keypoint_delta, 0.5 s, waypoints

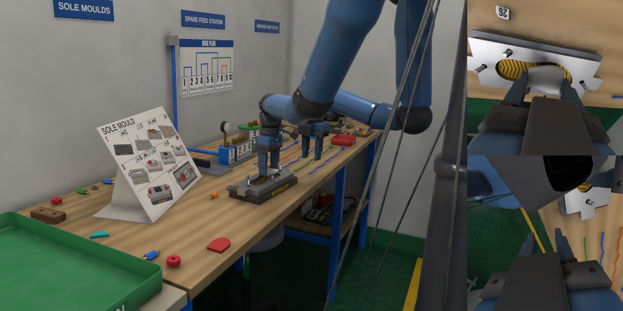R 273 364 1321, 0 100 1, -77 -1 64, 38. L 123 407 1296, 0 100 0, 59 0 81, 64. Base. Camera 477, 0 27 96, 100 -1 0

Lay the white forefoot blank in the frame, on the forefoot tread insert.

R500500500500500500500500500 L500505499496500496503500506 B500500500
